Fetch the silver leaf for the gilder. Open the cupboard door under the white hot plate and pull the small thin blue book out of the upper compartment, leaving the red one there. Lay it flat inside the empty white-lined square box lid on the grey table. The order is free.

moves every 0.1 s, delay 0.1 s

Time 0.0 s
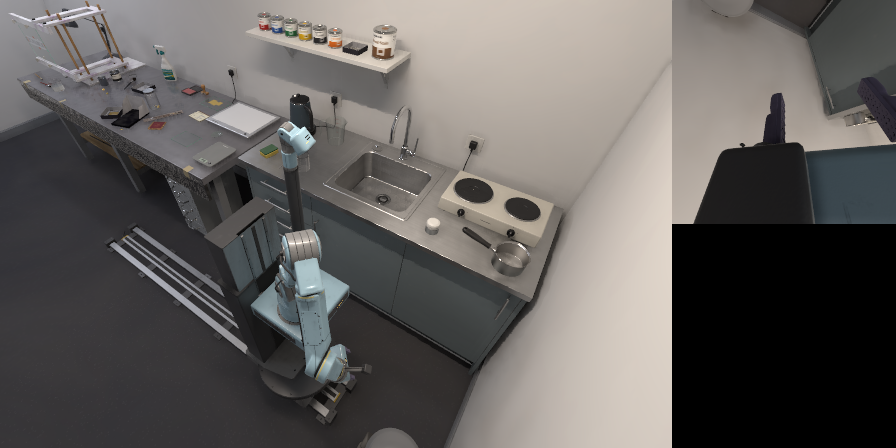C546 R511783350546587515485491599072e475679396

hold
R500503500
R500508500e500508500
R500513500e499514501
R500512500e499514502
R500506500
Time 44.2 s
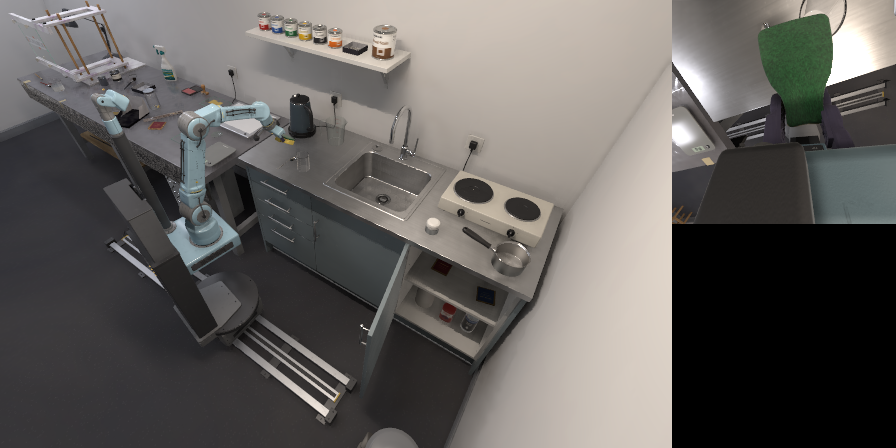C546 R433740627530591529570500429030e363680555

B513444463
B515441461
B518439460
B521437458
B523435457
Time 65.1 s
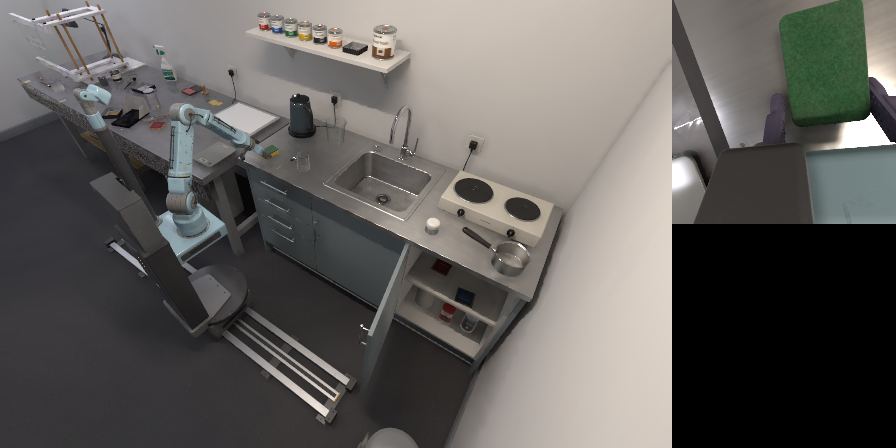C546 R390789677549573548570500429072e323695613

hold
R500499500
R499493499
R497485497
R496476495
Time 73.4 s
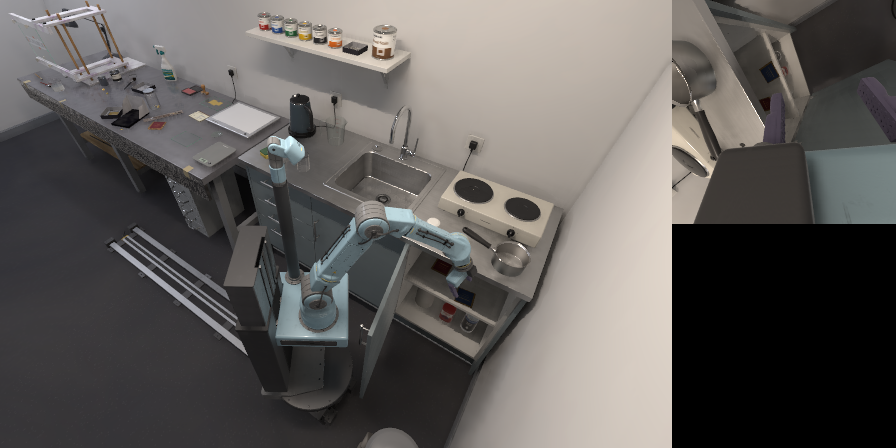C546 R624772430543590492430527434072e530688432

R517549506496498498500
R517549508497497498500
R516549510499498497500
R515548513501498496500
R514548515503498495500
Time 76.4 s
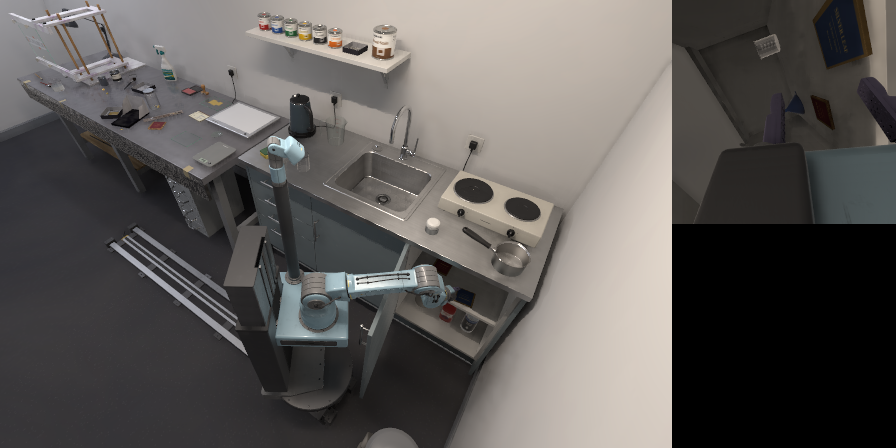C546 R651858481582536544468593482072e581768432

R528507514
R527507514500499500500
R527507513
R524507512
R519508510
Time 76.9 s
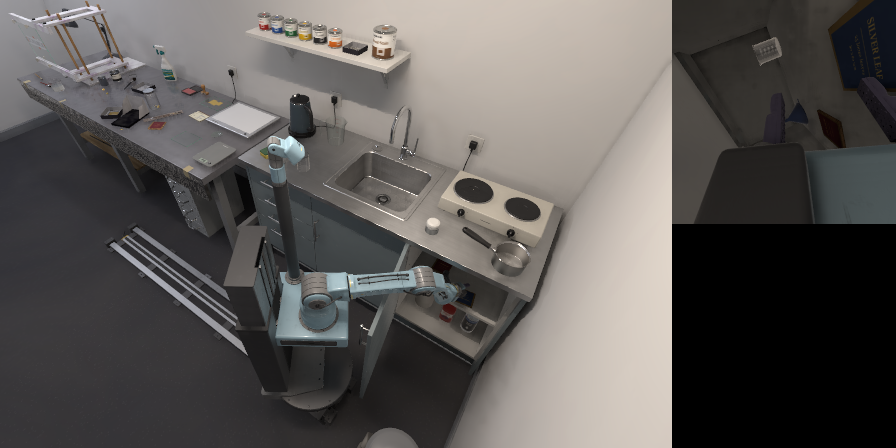C546 R667862489581537546468593482072e581780439

R512509507
R507508504
R503504501
hold
R500500500
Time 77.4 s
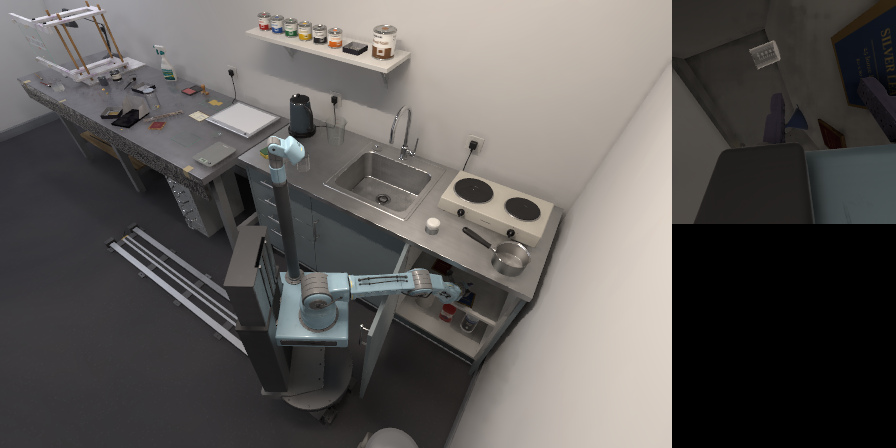C546 R670865491581537546468593482072e580786441

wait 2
R500502500
R501504500e499504503
R501505501e499505506
R500505501e499505503
R500506500
R500505499
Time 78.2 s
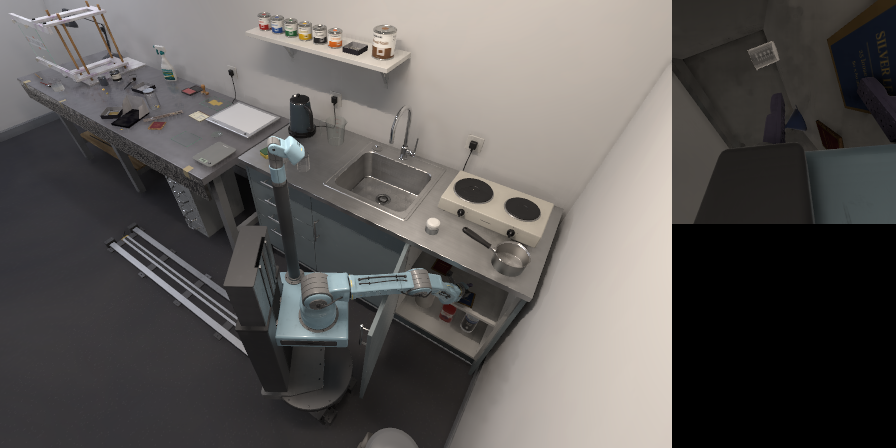C546 R670867491581537546468593482071e580789443

R500500500
hold
R499500500
hold
hold
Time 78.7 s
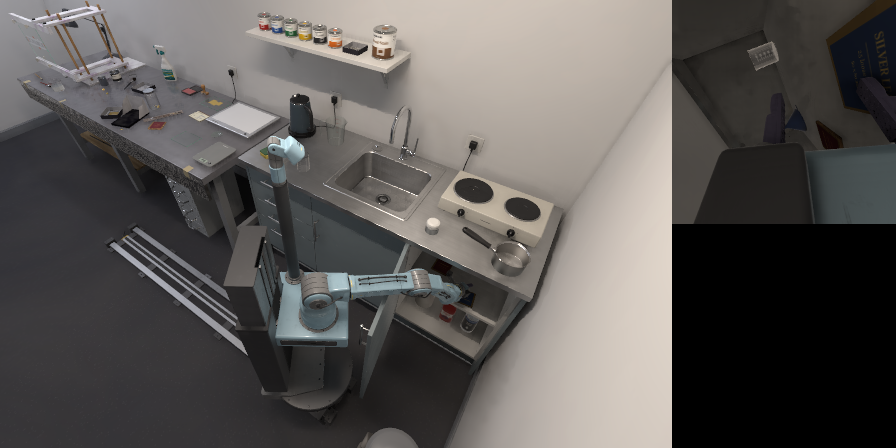C546 R670867491581537546468593482071e580788442

hold
R498501499
R493501498499502500500
R487501496499505500500
R483501495500507500500
R481501493501508500500
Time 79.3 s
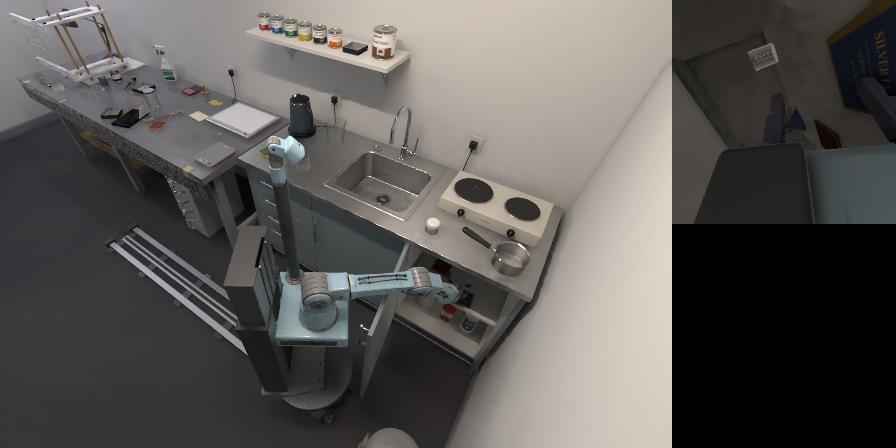C546 R666867490583537541467593483071e580784443

R480501493500508500500
R481501493500507500500
R483501495500507500500
R487501495500506501500
R493501498
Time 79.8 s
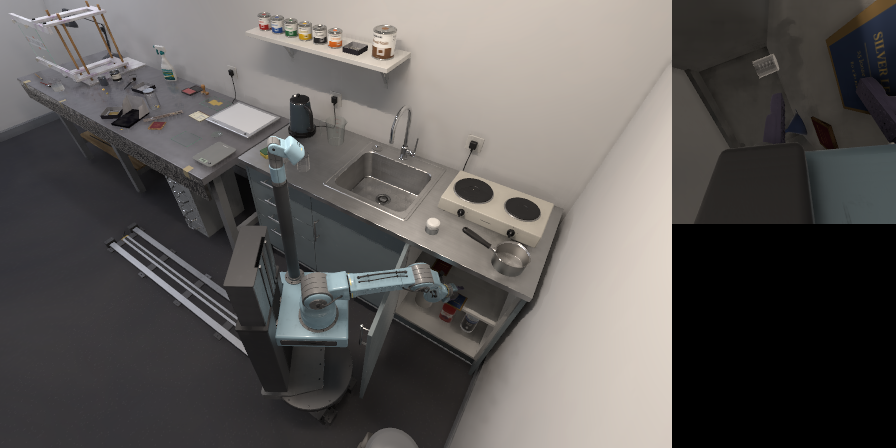C546 R656867486588537530466593488071e581778443

R498501499
hold
hold
R500495500
R499490499500498500500
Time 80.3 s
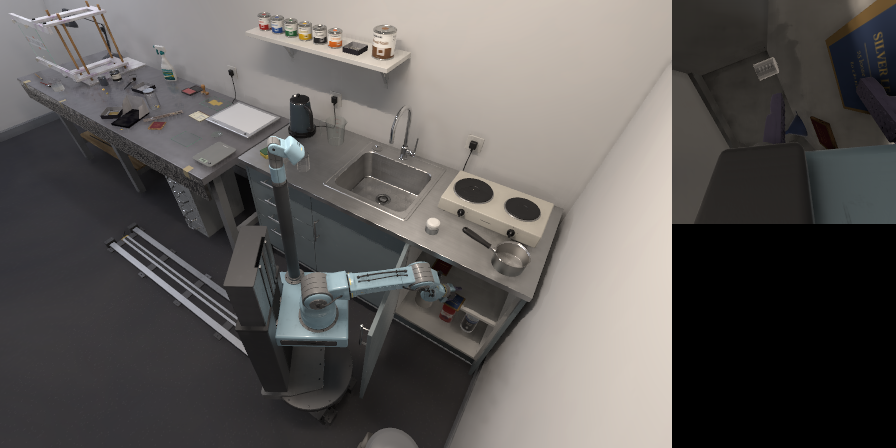C546 R655865486588537529465593488072e581777443

R497492496499494501500
R496497493498490503500
R494500491497486504500
R493500489497484504500
R492501488497484505500
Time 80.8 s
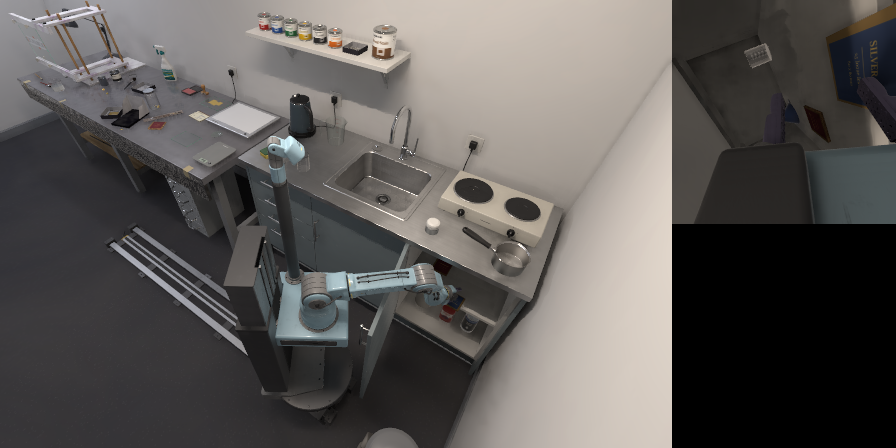C546 R652864482579543544464590477072e581771434

R491502489497483505500
R492503490498484505500
R493507491498485505500
R495516495498488503500
R497525498498492502500
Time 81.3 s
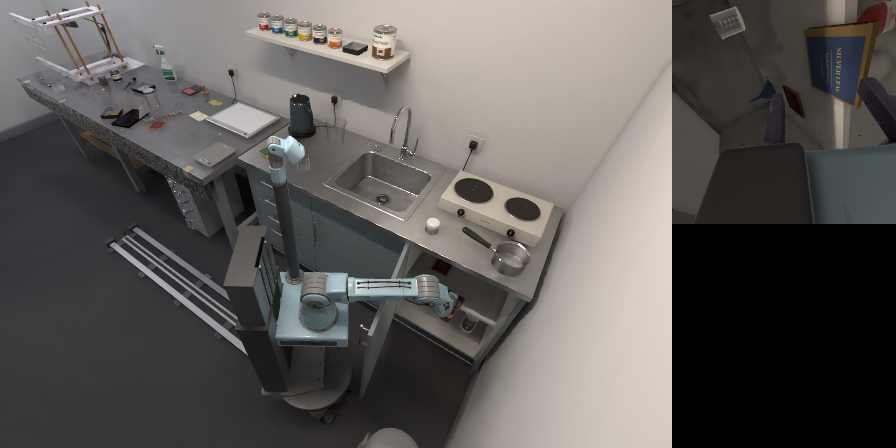C546 R648868477560551561465586463072e582773422

R498529501498493502500
R499527502499494502470e500527504
R501524503500496501500
R502520505500498501500
R503517504
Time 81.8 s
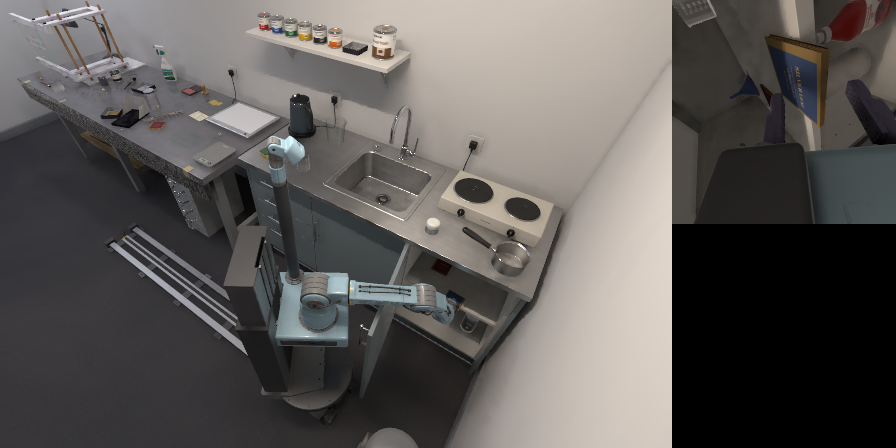C546 R649883478553554565466584458042e581787423

R503512504499499500500
R501507502
hold
R500500500
hold
R500500500500500500486
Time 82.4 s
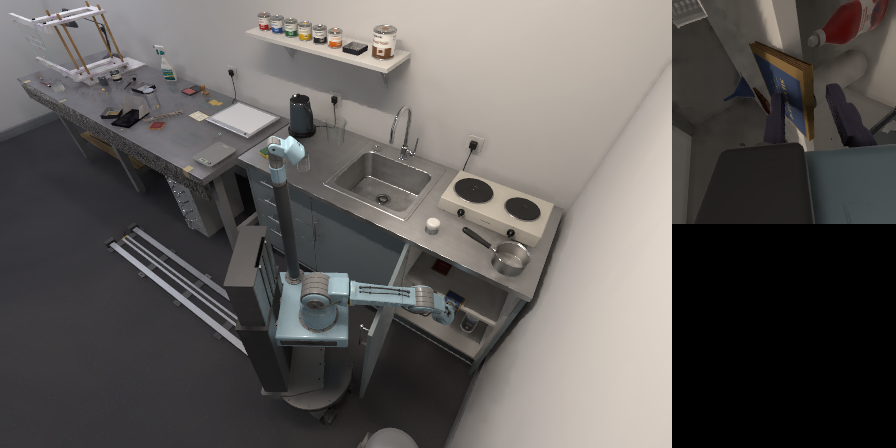C546 R649886479552555565466584457042e581791425

hold
hold
hold
hold
R500496500
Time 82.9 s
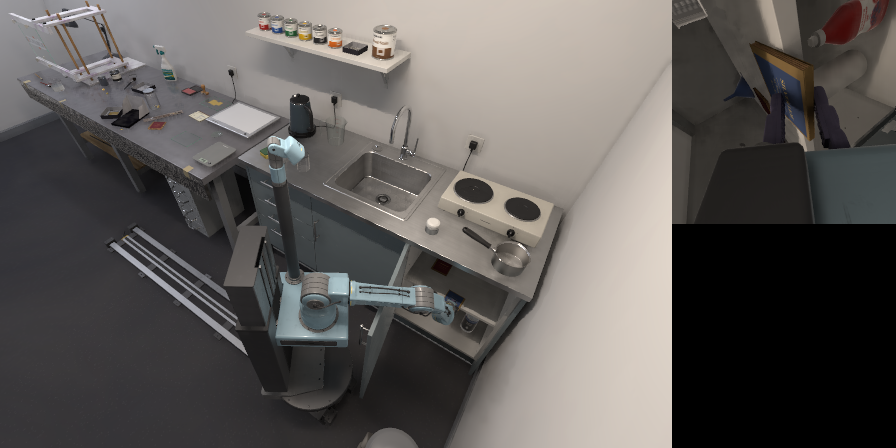C546 R649886479552555565466584457028e581791425

R500492500500500500492
R501490500
R501489500500501500472
R500488500
R499490500
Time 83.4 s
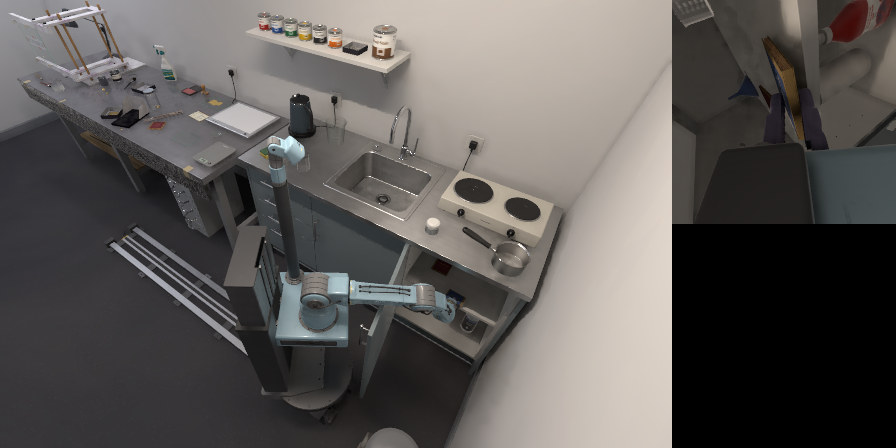C546 R649880479553554565466584458012e582786424

R499492499
R499493499
R500491500
R499489500
R496487496
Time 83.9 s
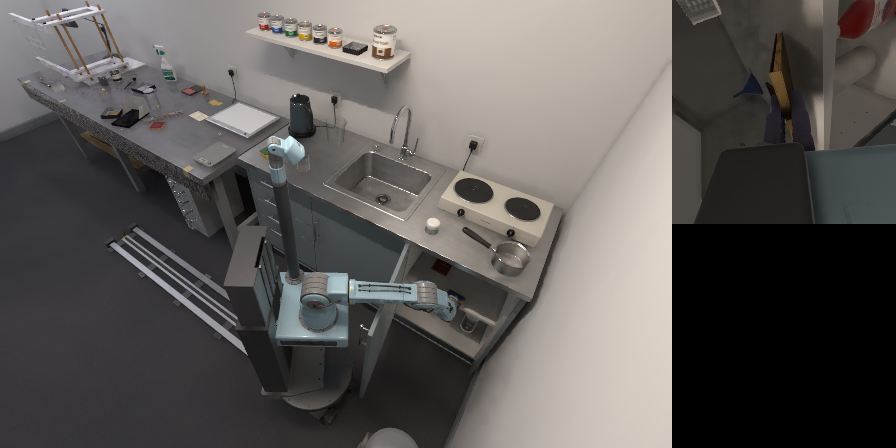C546 R649874479553554565466584458007e582780423

R494483491
R491478482501504500500e499473488
R488474474501508499500e497466484
R486470468501510499500e494460482
R485469465501511499500e492460482
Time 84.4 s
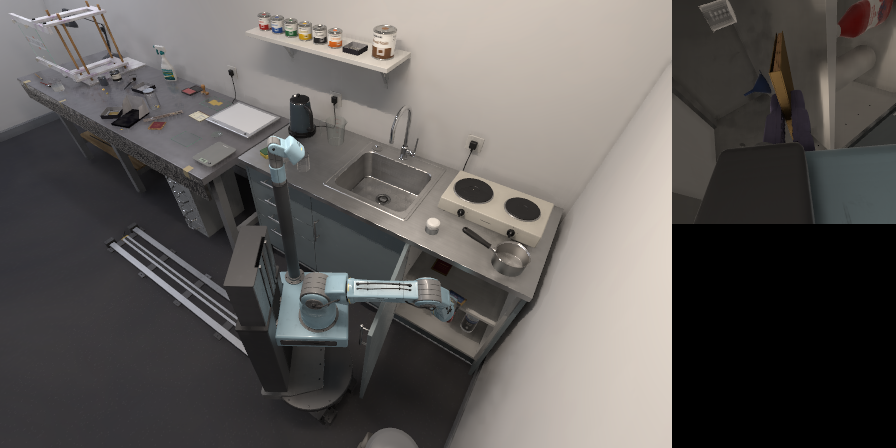C546 R644862468560554560462584462007e580763416

R484466465501512499500e490459483
R485464467501512500500e488459486
R485462471500512501500e485456490
R485459475500512501500e483454495
R485457478500511501500e480453499
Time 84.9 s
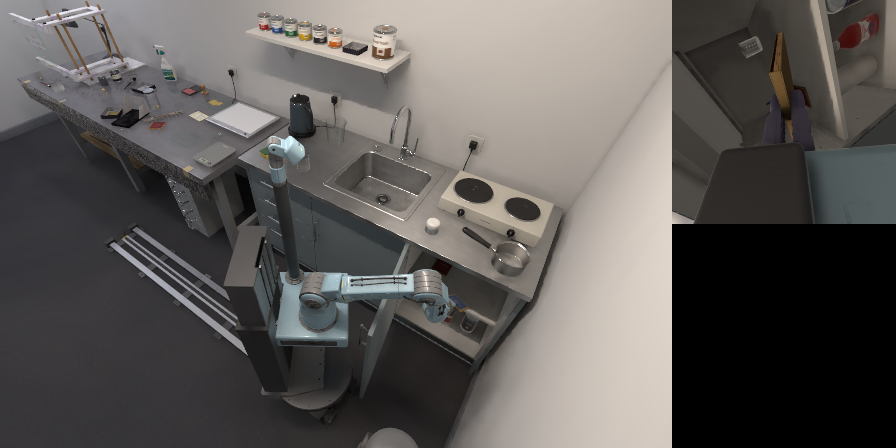C546 R635841450572553545454585472007e573739409

R486456480499510502500e477453502
R486456481499510502500e474453504
R486455482499510502500e472454506
R485455482499510503500e468454508
R485455483499510504500
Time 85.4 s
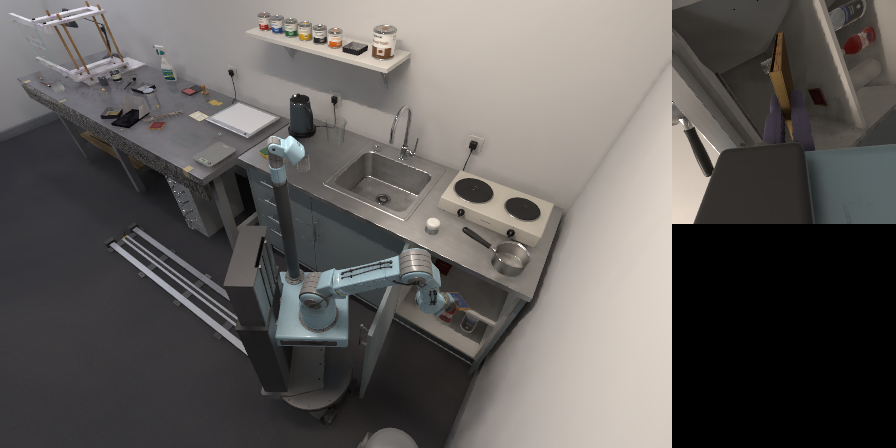C546 R626817439577557529446582481007e558713411

R486455485498510507500
R486454486498509509500
R485454488498508511500
R485455490498508513500
R486455492498508515500
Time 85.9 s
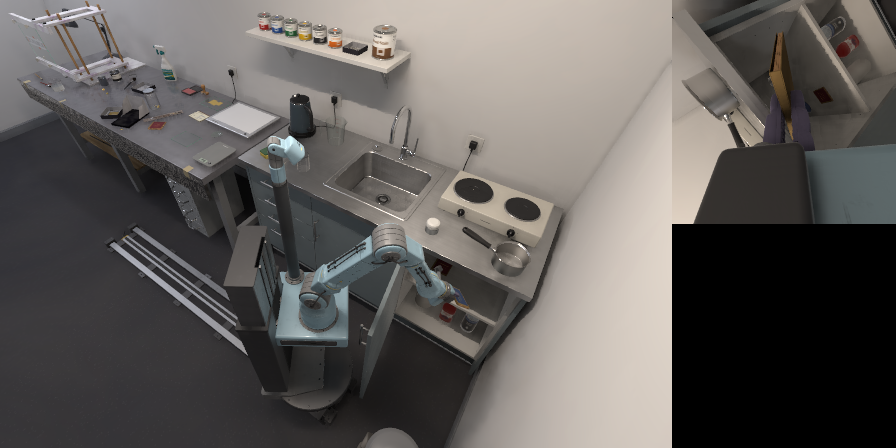C546 R617792432569571514430570488007e534691416

R487456493498507516500
R487457494498507517500
R486458494498507516500
R488462495498506514500
R491468496498505513500
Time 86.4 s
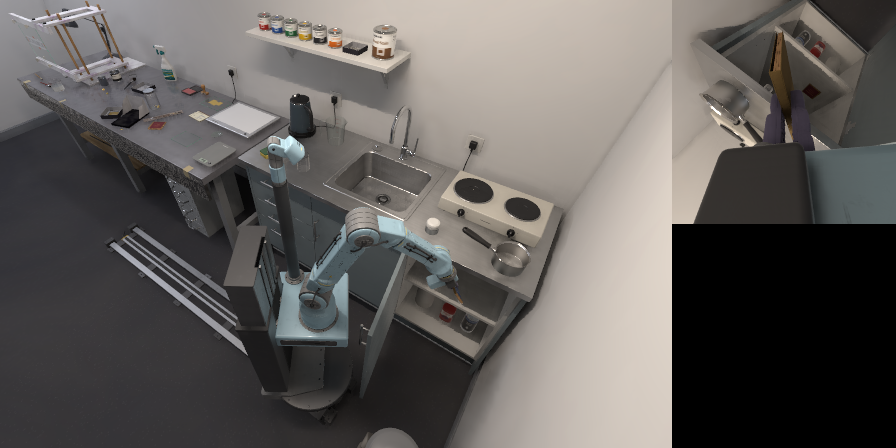C546 R609769428547588503412547497007e517682420

R493476497499504510500
R495484498499502506500
R499492499
R501498500500500501500
hold
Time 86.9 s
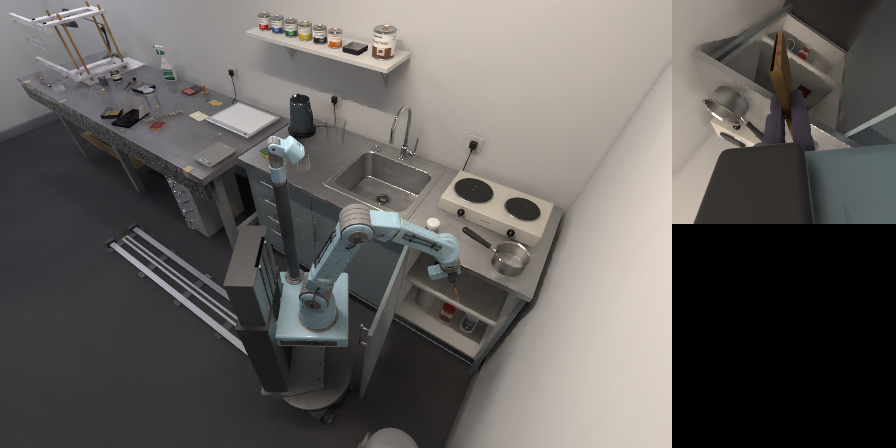C546 R607762427537593500407537500007e514681421

hold
R500499500
R500495500e499496497
R500488500e499488497
R500481500e500481499
R500476500e499478500
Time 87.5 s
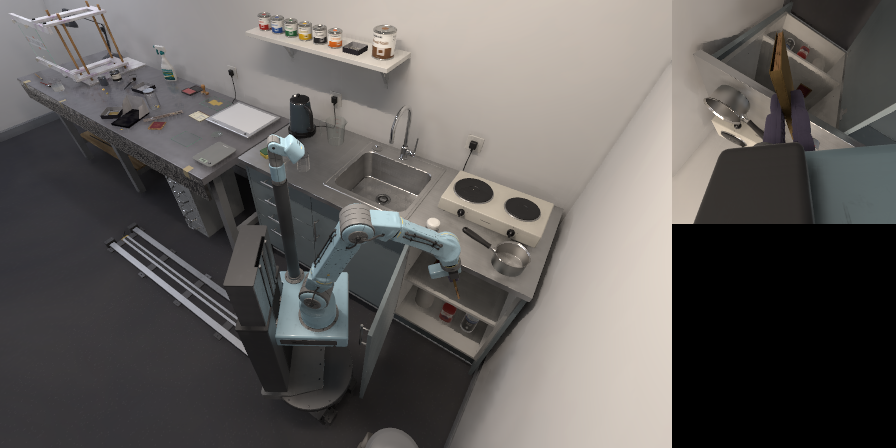C546 R607757427537593501407537500007e514676421

R500474500e498478500
R500475500e498479500
R500480500e500480500
R500482500e500480500
R500481500e500480500
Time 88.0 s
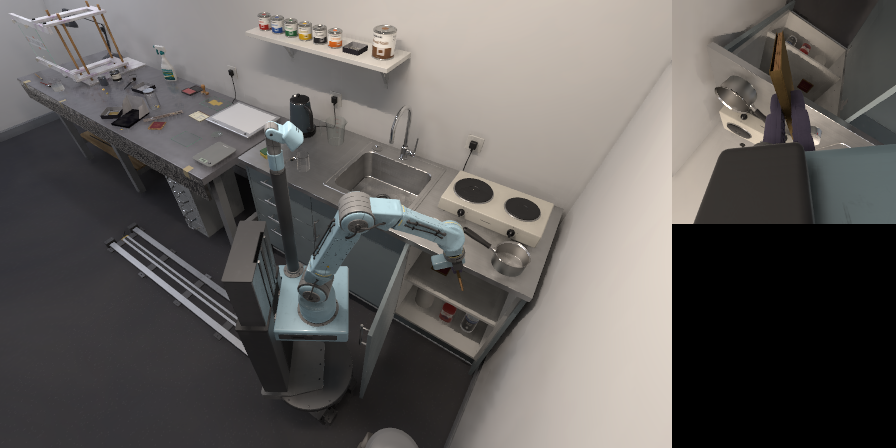C546 R607745427537593501407537500007e514665421

R500481500e500480500
R500486500e502481500
R500494500e502488500
hold
hold
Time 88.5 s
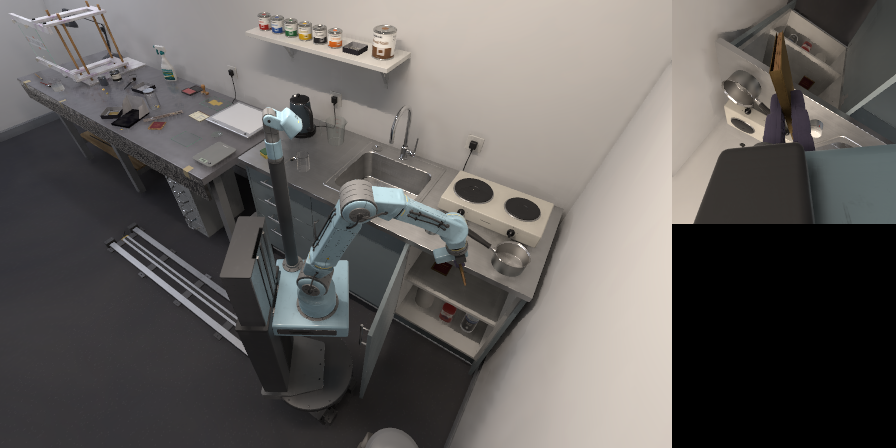C546 R607738427537593501407537500007e514657421

hold
hold
hold
B498501500
B494504500
B490507500
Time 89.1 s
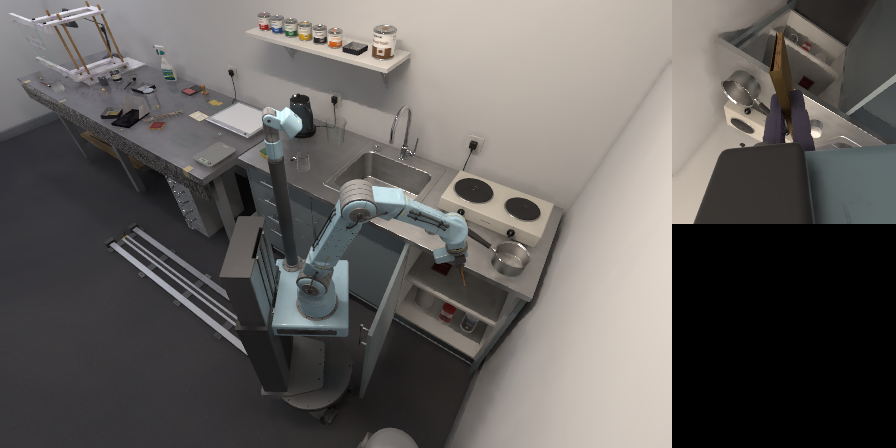C546 R606738427537593501407537500007e513658421

B485510500
B481513500
B477515500
B473518500
B470521499
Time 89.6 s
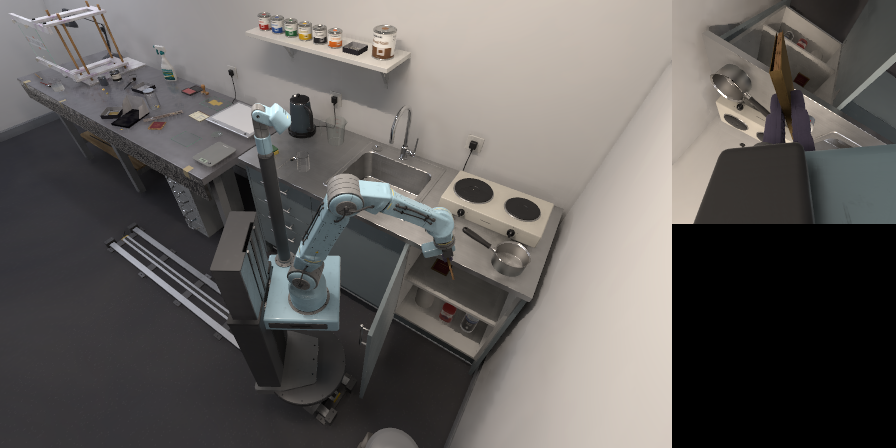C546 R595738435537593501407537500007e502658429

B465523499
B461525500
B459527500
B456530500
B453532500
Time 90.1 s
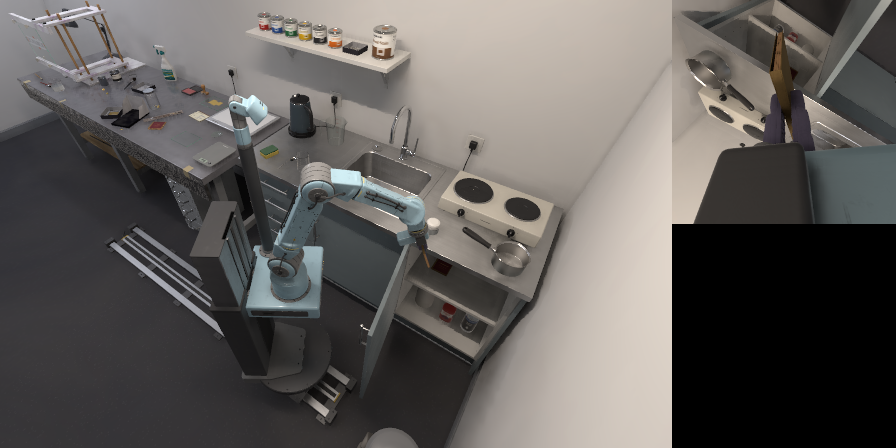C546 R574738450537593501407537500007e481658444

B450533499
B448534499
B446536500
B443538500
B441539499
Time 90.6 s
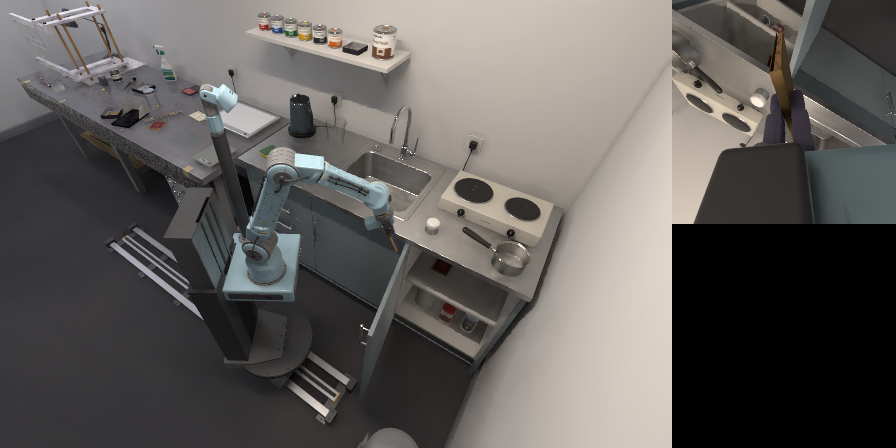C546 R542738473537593500407537500007e452658464

B440540499
B441539500
B440540500
B439540499
B438540499
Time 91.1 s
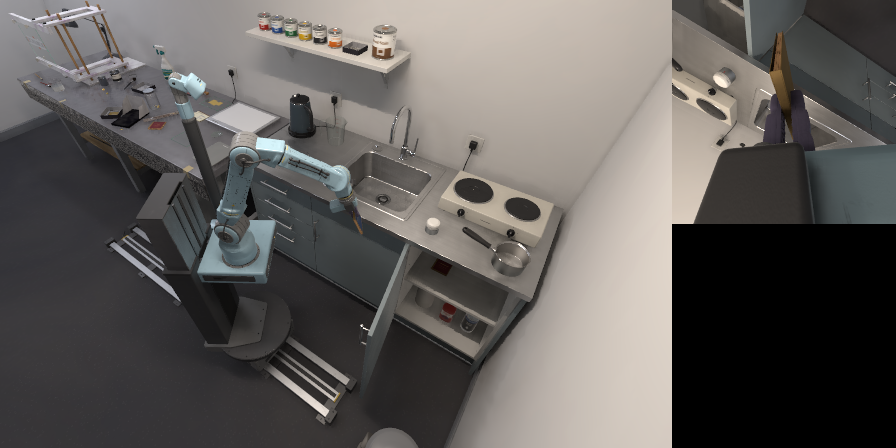C546 R508738496537593500407537500007e419658488

B440540500
B441540500
B441539500
B442537499
B444537499
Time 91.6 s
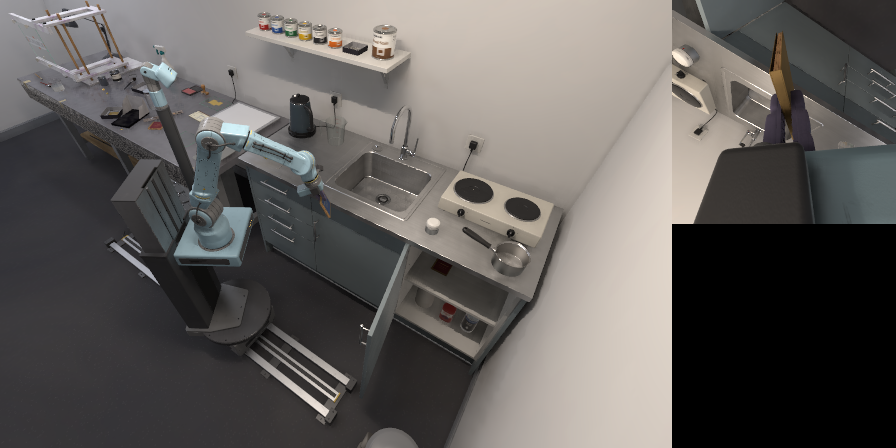C546 R480738516537593500407537501007e387658510

B446536500
B448534500
B450533499
B453531499
B456529500
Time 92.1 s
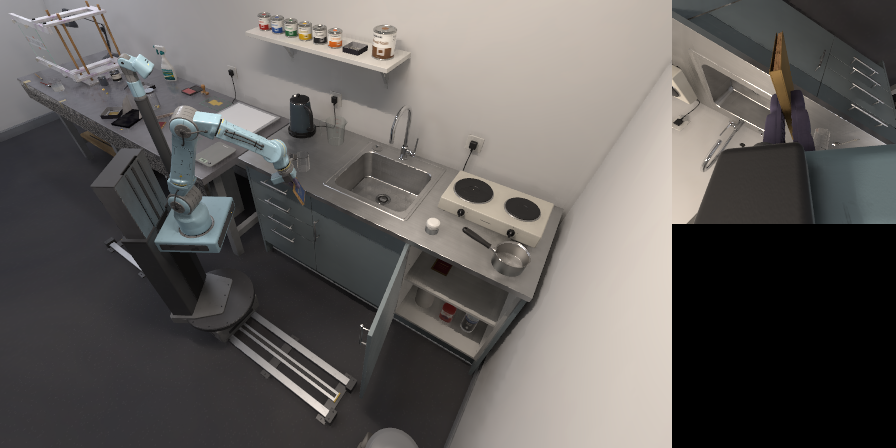C546 R452738536537593500407537501007e359658530

B459527500
B463524500
B467522500
B470520500
B473517500
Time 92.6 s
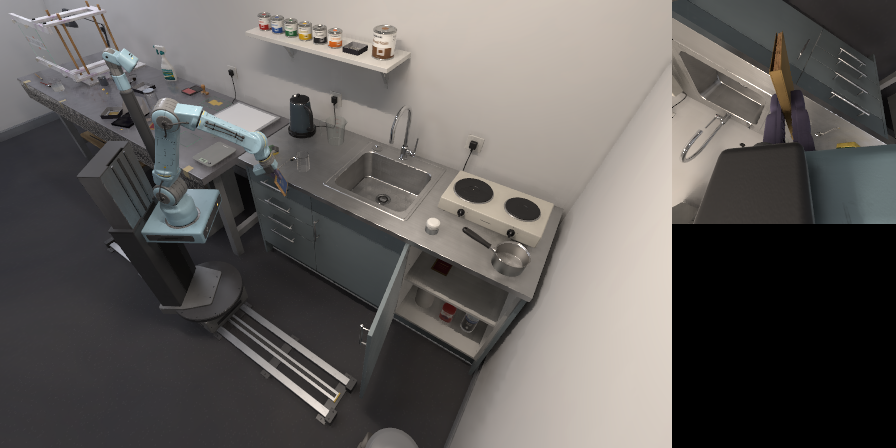C546 R433738549537593500407537501007e340658544

B478514500
B483512499
B487509499
B490506500
B495503500
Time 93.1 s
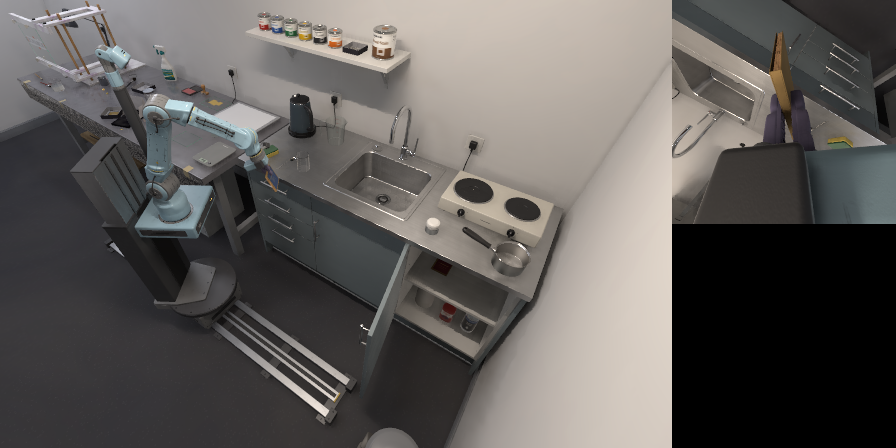C546 R423738556537593500407537501007e331658550

B498501501
B498501504
B495503508
B492506512
B490508516
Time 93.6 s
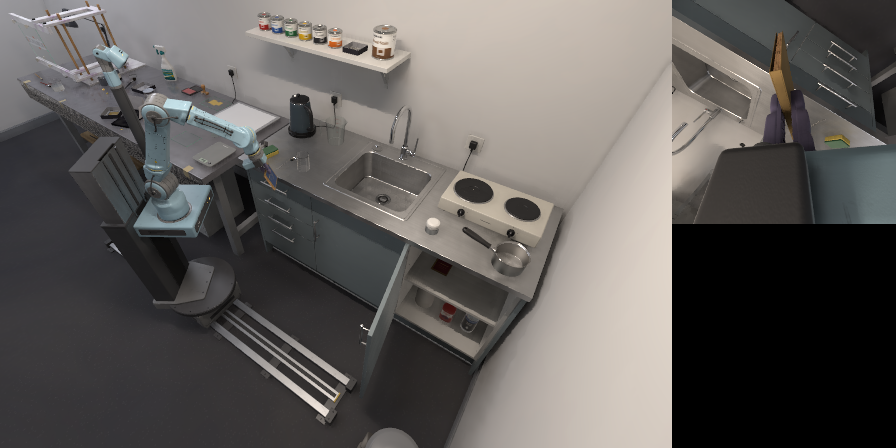C546 R421738560537593501407537499007e329658553

B487509521
B484510525
B481513528
B479517532
B477519536
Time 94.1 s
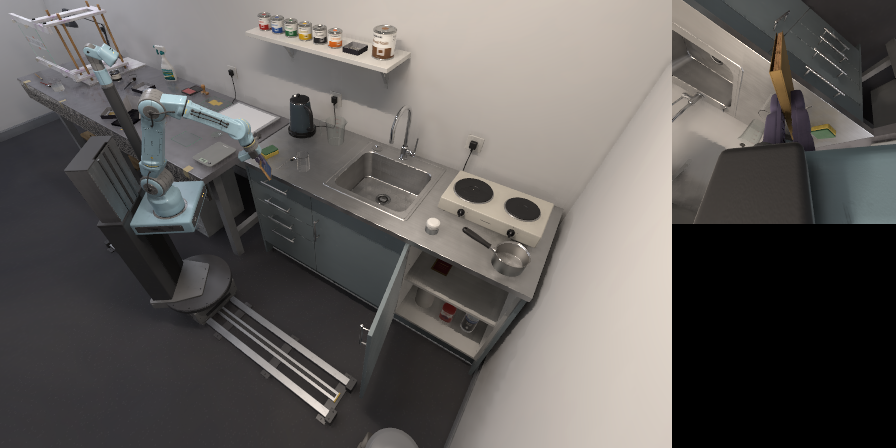C546 R411738581537593505408537490007e320658564

B474521540
B472525542
B470529545
B469532549
B467535552
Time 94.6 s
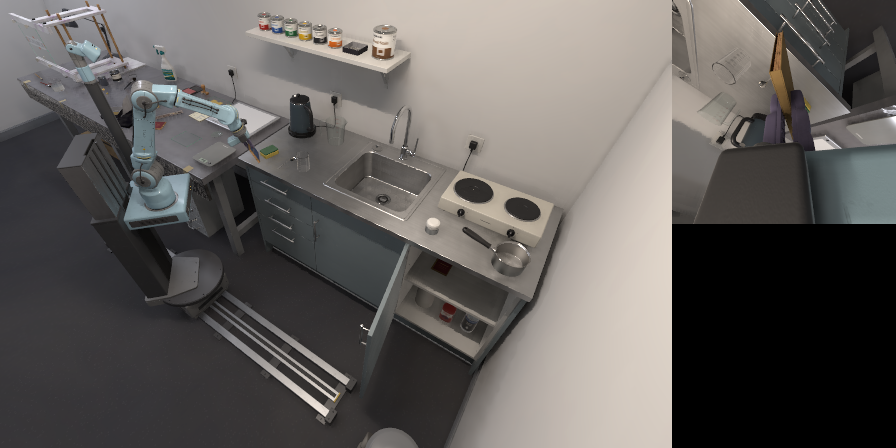C546 R389738617536593511411537474007e302658585

B466539554
B467544556
B466549559
B466552561
B467556562
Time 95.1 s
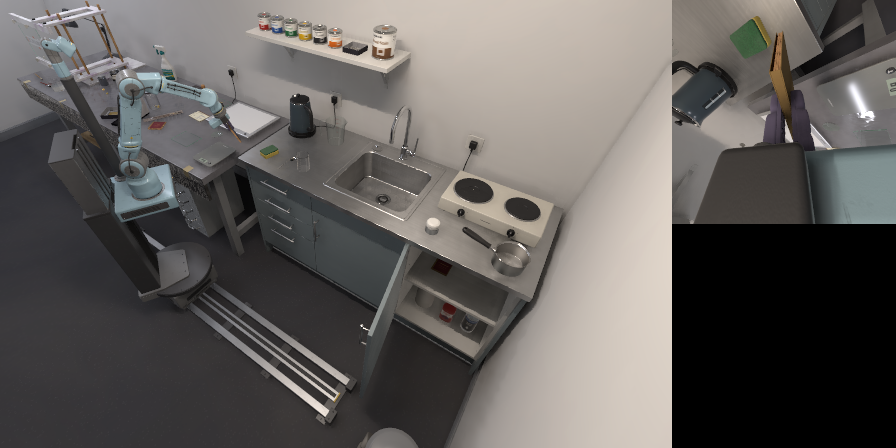C546 R347738669532593519420537453007e273658614

B469559563
B471562564
B474565565
B477568566
B480570567
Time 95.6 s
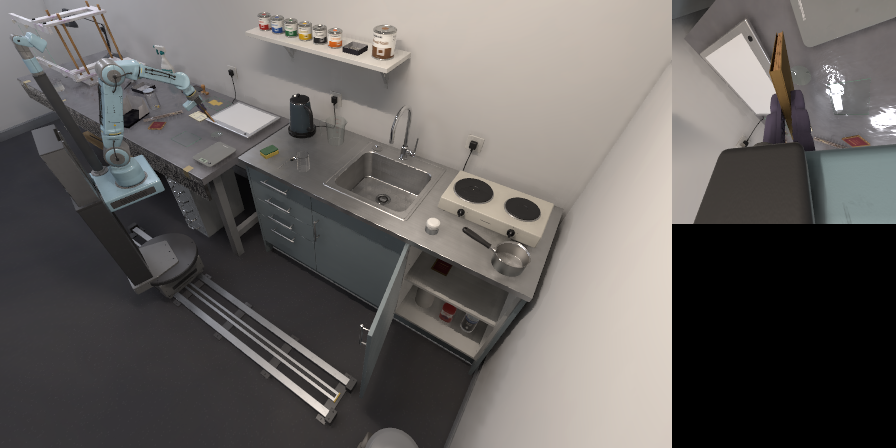C546 R299738715527593526432537436007e236658647

B483570566
B487571566
B492572566
B495571566
B498569565
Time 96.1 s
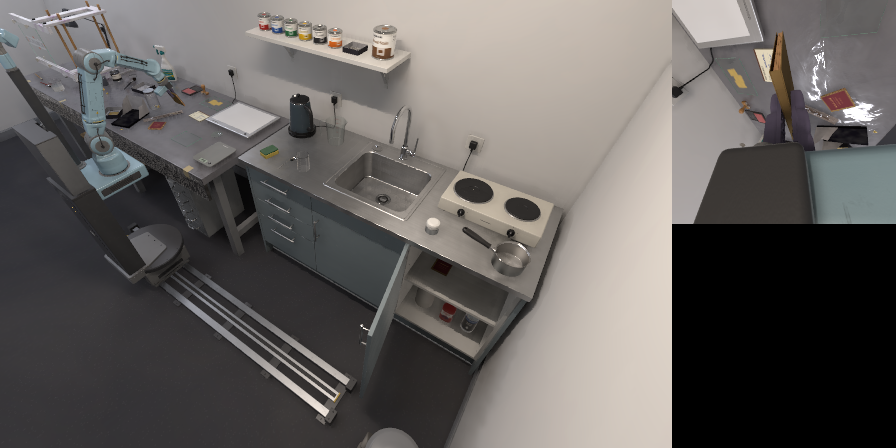C546 R239738761519593532451537421007e194658679

B501567563
B505564561
B508561560
B510558558
B512555556
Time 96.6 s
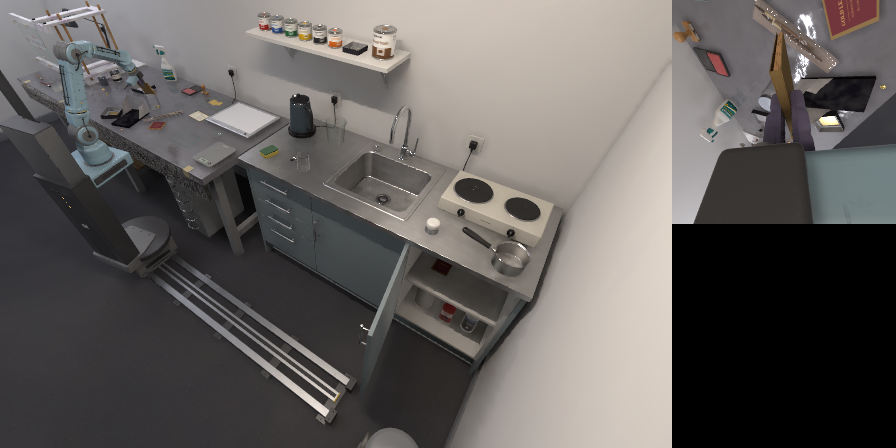C546 R180738795512593535470537412007e156658706

B513550554
B515546551
B515542548
B515538545
B515534542
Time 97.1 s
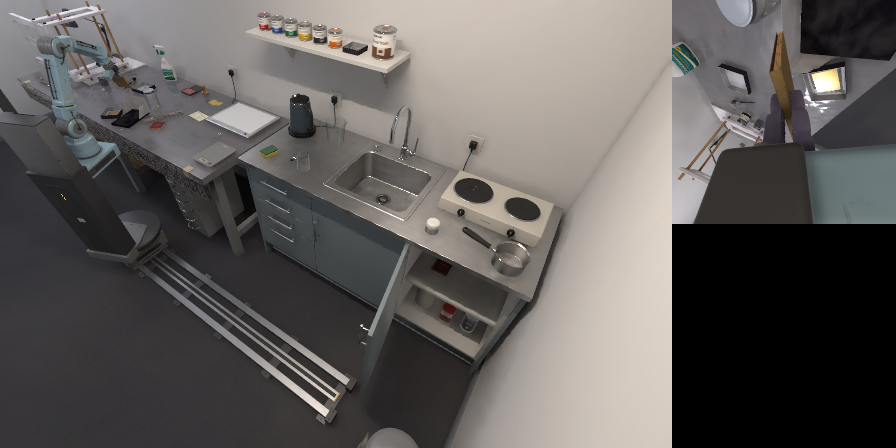C546 R131738817505593537488537408007e125658724

B514529538
B514526535
B509516531
B503505527
B500499523
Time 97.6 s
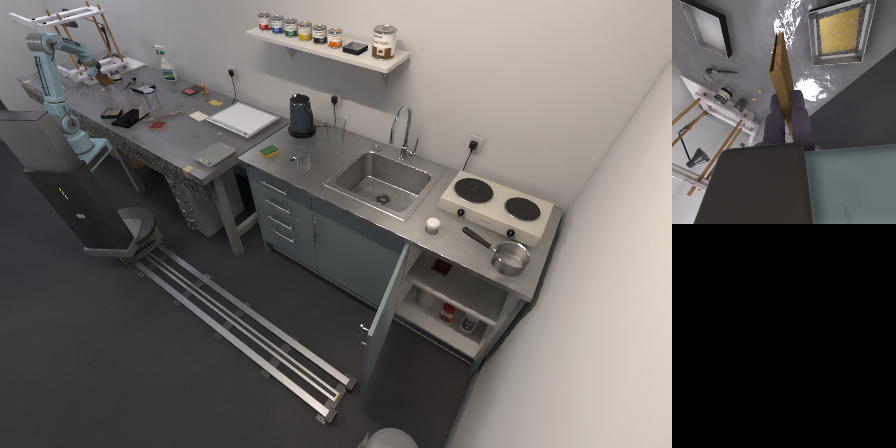C546 R103738825500593537500537407007e109658733

B499499519
B499500515
B501500512
B501500507
hold
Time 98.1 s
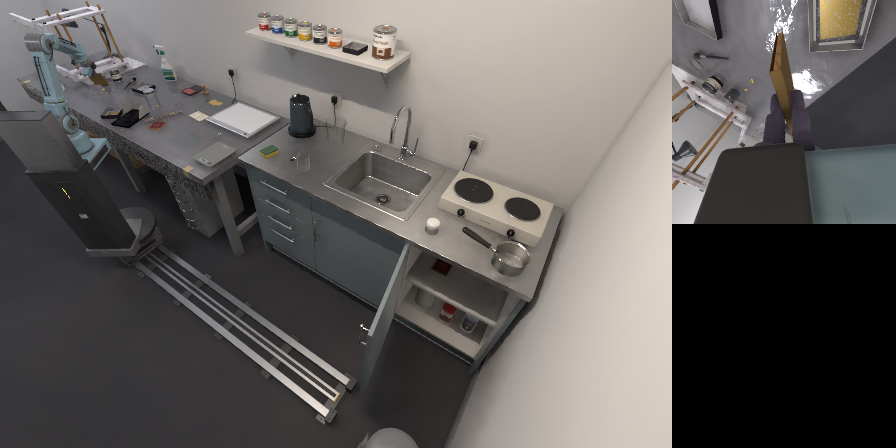C546 R096738825498593537505537407007e107658733

hold
hold
hold
hold
hold
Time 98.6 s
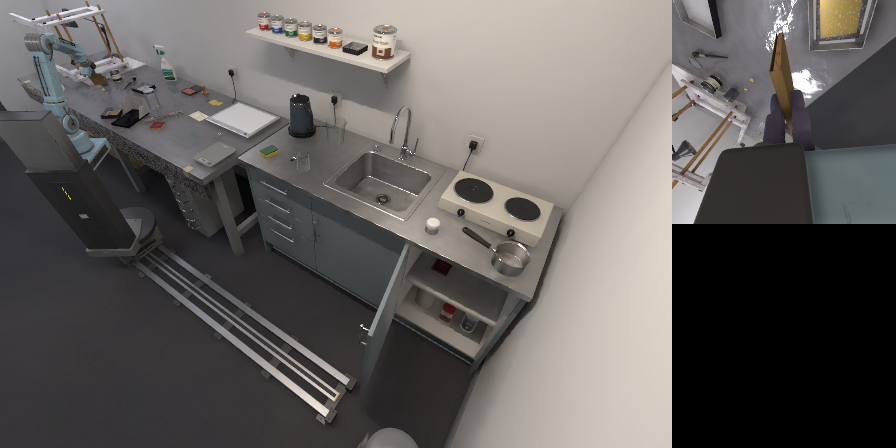C546 R096738825498593537505537407007e107658733

R501501507501501500500
R503503515503502499500
R505506527505504499500
R506507537507506499500
R508510545508507498500
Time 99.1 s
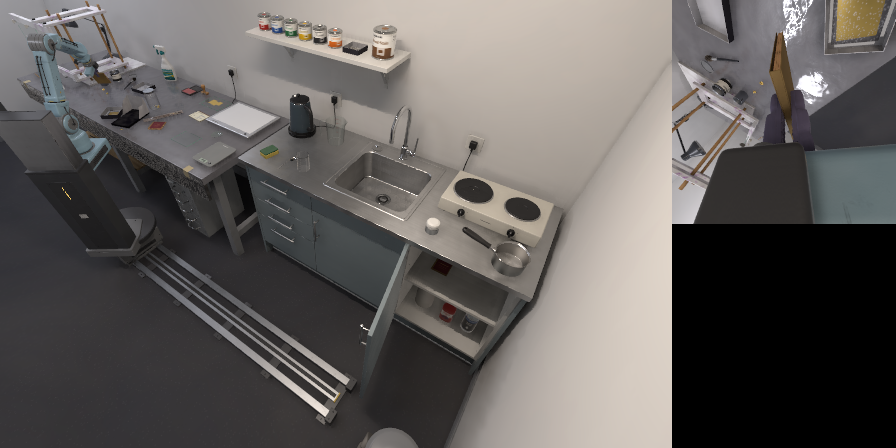C546 R098741839502590545499545410007e106661741

R509511550509508498500
R509510553510508498500
R509510553510508498500
R509510552510508498500
R510511552510508498500
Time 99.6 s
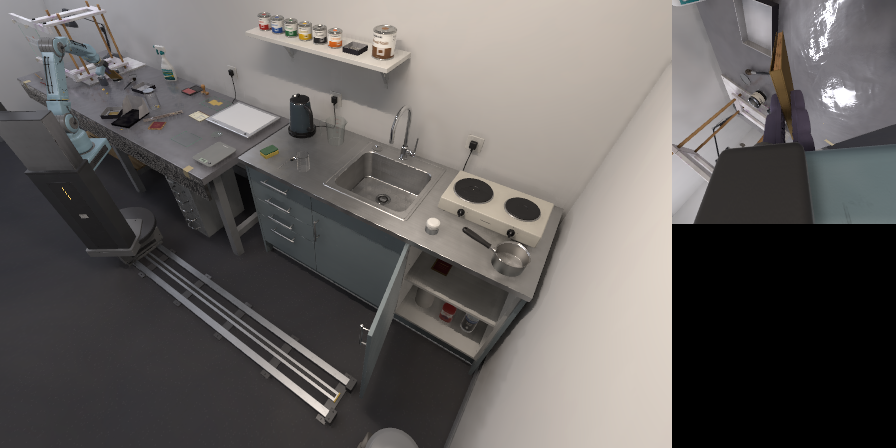C546 R103746865512581557489558419007e101673761

R509514551510508498500
R509518550510508498500e488536536
R509521549510507498500
R509525546509507498500
R508530543508507498500
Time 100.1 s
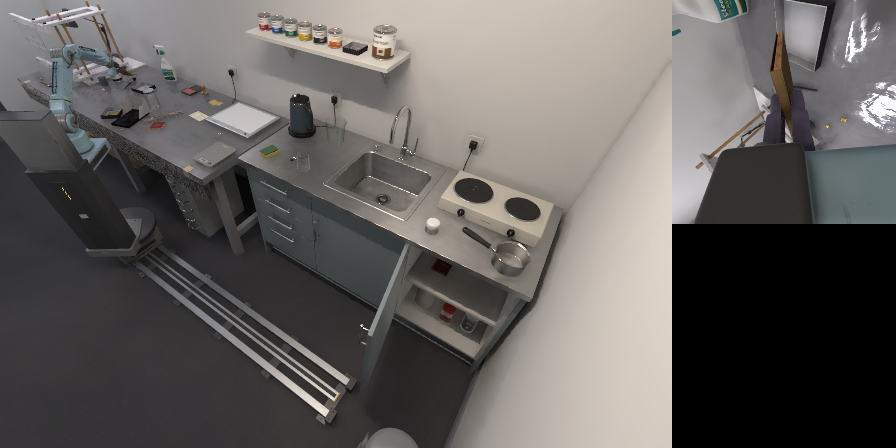C546 R107756892523570568480571433007e094694781

R507532541508506498500
R507531536507505498500
R505527530506505499500
R504520522505504499500
R503513514503502499500
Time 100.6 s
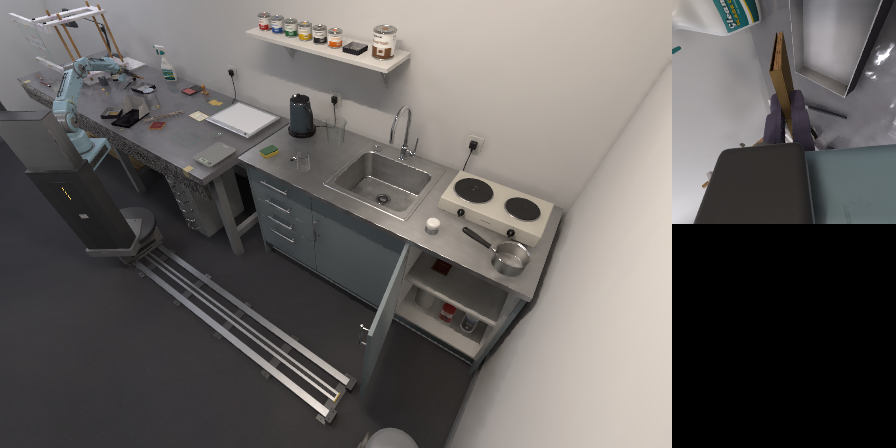C546 R110771910532561572476579444007e091720794

R501505506
R501502502
hold
hold
R501505502501500500500
